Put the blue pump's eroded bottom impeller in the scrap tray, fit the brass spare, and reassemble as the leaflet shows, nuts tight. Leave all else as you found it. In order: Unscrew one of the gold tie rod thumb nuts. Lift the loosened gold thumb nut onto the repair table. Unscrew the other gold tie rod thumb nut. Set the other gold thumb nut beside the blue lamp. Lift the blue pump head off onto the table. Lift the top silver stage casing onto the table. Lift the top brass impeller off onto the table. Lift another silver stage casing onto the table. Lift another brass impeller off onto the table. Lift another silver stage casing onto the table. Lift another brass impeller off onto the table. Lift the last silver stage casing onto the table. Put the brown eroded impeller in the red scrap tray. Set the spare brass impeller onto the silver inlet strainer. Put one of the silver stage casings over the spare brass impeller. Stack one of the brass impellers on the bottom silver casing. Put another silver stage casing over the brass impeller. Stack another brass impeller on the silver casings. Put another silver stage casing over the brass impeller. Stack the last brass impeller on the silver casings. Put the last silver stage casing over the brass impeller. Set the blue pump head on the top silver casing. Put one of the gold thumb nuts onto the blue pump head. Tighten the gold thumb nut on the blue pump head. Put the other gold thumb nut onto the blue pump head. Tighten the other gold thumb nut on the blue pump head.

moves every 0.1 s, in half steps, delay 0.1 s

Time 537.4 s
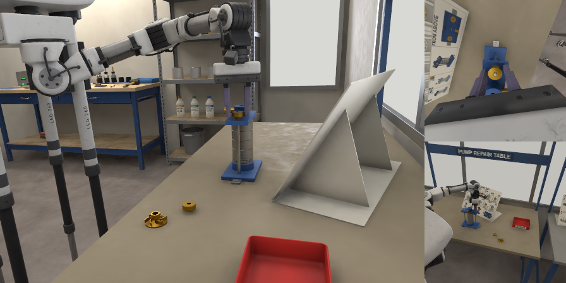C516 R515540447500600500402500518036e461485519

R501500502500610500500
R500500500499610498500e503514503
R500502500499610498500
R500500500502610499500e503514501
R500500500502610499500
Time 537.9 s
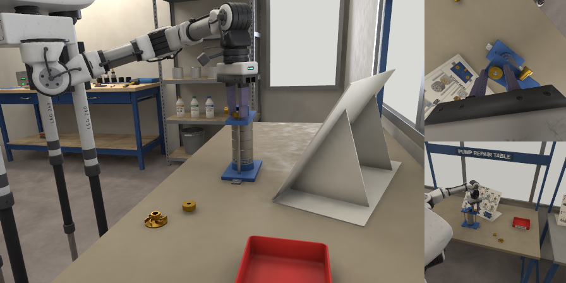C516 R515540447500600500466500594036e462490520

R499500498500612500500e504514499
R500500500500612500500
R500500500500610500500e504512499
R500500500500610500500
R500500500501610497500e501508502
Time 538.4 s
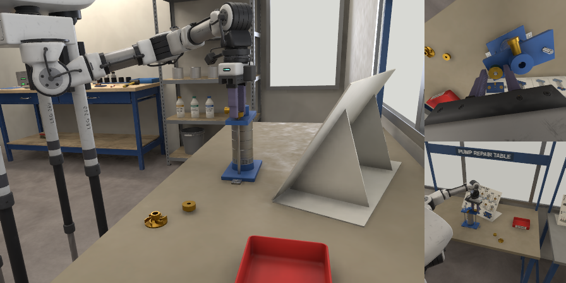C516 R515540447500600500565500576036e463494520

R501502502499610498500
R501500502500610500500e504514499
R500500500500610500500e502510499
R500500500499610498500
R500500500499610498500e502508499
